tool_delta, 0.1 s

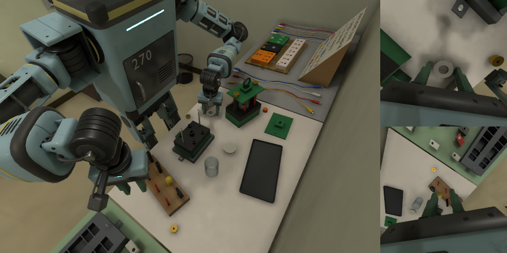R -180 452 208, 0 100 0, -99 0 -14, 29. L 34 717 716, -1 100 0, -96 -1 28, 54. Base. Camera 731, -7 75 66, 100 10 0

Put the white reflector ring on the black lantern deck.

R500500500 L500499500501500500495 B500500500
